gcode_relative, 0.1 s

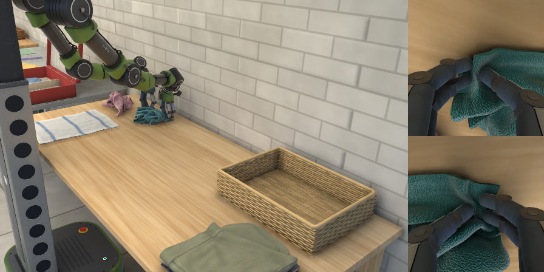R 630 52 19, 0 0 -100, 3 -100 0, 8, tips 0 -11 146, 12 12 147, -12 16 146. L 619 227 19, 0 1 -100, 25 -97 -1, 7, tips 0 12 145, 12 -12 147, -12 -12 147. Base. Camera -402 -1614 777, 56 73 -41, 80 -60 2

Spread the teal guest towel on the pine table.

T1 G91 G1 X0.0 Y0.9 Z-0.8 A0.0 B0.0 C0.0 S0.0
T1 M100 (thumb) 0.0 2.1 0.1
T1 M100 (index) 0.0 -1.1 0.1
T1 M100 (middle) 0.0 -1.6 0.1
T2 G91 G1 X0.0 Y0.0 Z0.0 A0.0 B0.0 C0.0 S0.0
T2 M100 (index) 0.0 1.1 0.0
T2 M100 (middle) 0.0 1.9 0.2
